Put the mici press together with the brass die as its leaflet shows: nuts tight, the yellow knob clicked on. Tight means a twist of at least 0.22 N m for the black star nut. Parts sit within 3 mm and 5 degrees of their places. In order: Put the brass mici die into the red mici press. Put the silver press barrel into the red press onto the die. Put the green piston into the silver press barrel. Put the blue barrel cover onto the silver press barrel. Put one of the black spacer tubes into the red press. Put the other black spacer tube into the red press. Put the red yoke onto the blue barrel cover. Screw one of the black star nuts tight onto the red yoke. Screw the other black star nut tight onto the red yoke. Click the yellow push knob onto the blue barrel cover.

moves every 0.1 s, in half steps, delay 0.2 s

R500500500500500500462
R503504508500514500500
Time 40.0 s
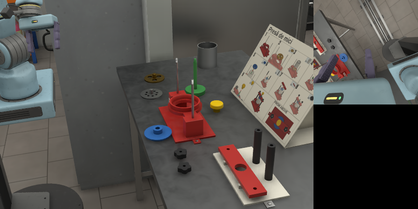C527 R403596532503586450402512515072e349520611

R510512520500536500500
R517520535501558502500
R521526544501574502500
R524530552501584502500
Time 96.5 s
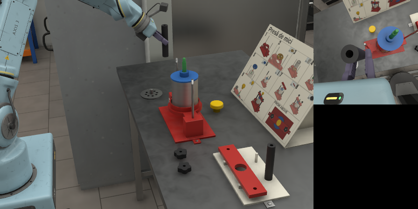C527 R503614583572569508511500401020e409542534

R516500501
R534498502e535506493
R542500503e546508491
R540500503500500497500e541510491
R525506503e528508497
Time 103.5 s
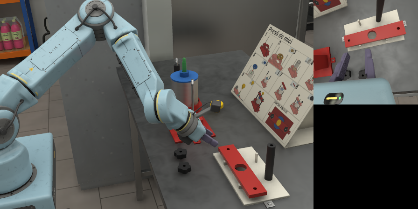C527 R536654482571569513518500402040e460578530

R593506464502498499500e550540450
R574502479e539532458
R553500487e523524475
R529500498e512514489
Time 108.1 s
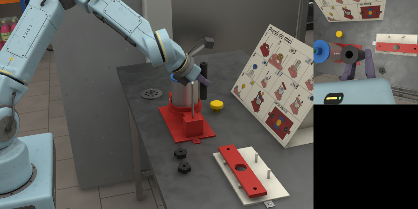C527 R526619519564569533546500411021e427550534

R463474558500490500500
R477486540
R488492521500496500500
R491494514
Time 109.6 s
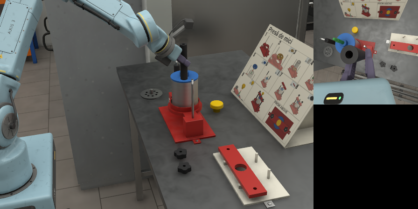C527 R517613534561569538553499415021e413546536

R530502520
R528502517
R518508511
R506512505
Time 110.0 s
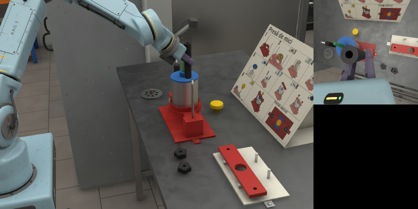C527 R521613537561569538553499415021e417549539

R501516502
R500518500
R500520500
R500520500
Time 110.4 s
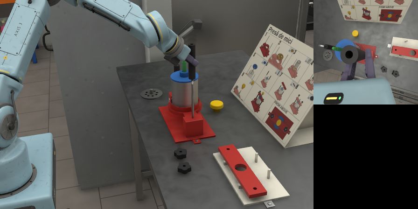C527 R523616538561569538553499415021e419551540

R500522500
R500520500
hold
R500514500
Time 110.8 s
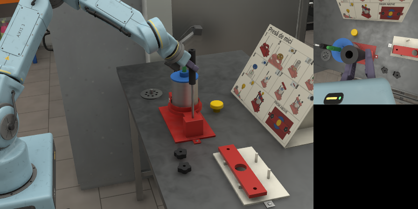C527 R523620538562568539553500415021e420553541

hold
hold
hold
hold
hold
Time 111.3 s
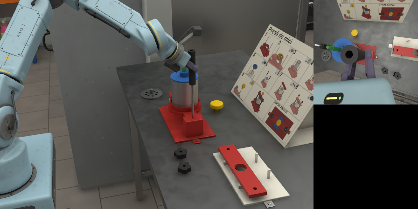C527 R523620538562568539553500415021e420552541

hold
hold
hold
R500490500
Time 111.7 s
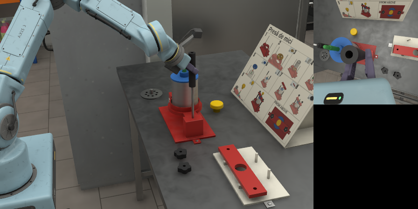C527 R523622538561569538553499416021e421553541

R500482500
R501484502
R501492502
hold
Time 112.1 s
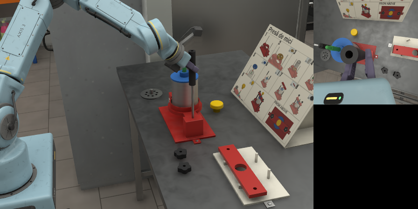C527 R523620538561569538553499415021e420552540

R500500500
R500504500
R500508500
R500508500
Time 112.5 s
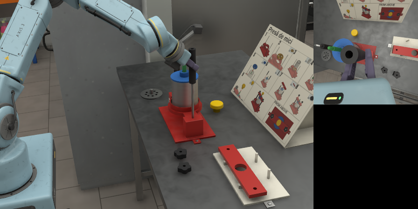C527 R523619538561569538553499416021e420552540

R500508500
R500510500
R498514501
hold
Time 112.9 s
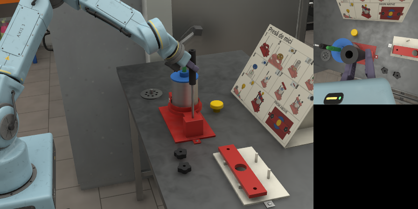C527 R523620538562569539553500415021e420552541

hold
hold
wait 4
R498506501e499506506
R498498501
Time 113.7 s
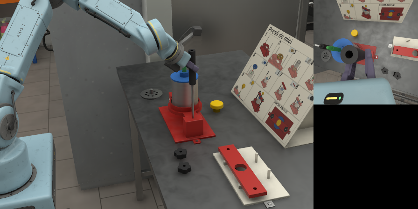C527 R523620538562568539553500415021e420552541

R498494501
R498492501
hold
R500500503
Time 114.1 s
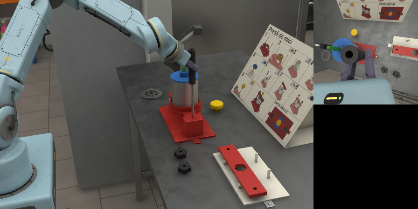C527 R523619538562569538553499415021e420552541

R500504503
R498506501
R500508500
R500510500
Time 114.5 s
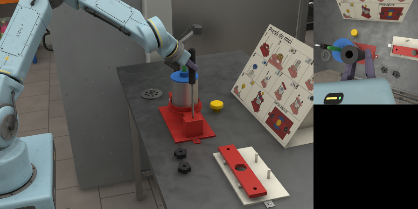C527 R523620538562569538553499415021e420553541

R498510501
R498514501
hold
hold
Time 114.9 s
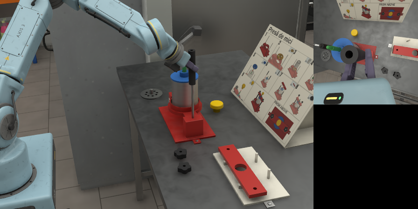C527 R523620538562568539553499415021e420553541

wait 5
R501506502
R502498499
R502494499
R502492499
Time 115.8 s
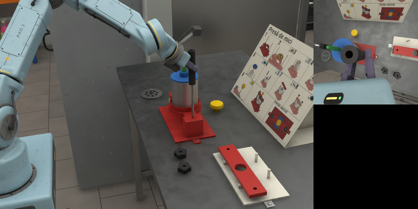C527 R523620538562569538553499415021e420553541

hold
R500500500
R500504500
R500506500
